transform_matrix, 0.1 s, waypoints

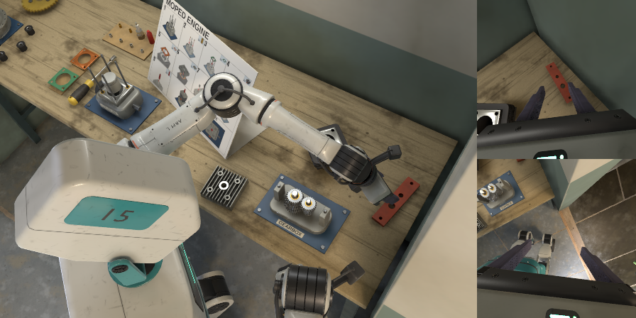R 311 -205 291, 0 0 -100, 0 -100 0, 128. L 653 56 100, 49 2 -87, 3 -100 0, 60. Base. Camera 231 -358 1202, 9 50 -86, 93 -35 -11
right matrix: 1.000 0.000 0.001 0.311 0.000 -1.000 0.000 -0.205 0.001 0.000 -1.000 0.291; gripper: 0.128
left matrix: 0.872 0.034 0.488 0.653 0.031 -0.999 0.015 0.056 0.489 0.002 -0.873 0.100; gripper: 0.060
base: 0.000 0.000 0.000

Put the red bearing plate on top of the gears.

right matrix: 1.000 0.000 0.000 0.311 0.000 -1.000 0.001 -0.205 0.000 -0.001 -1.000 0.291
left matrix: 0.817 0.230 0.528 0.694 0.195 -0.973 0.121 0.045 0.542 0.004 -0.840 0.062
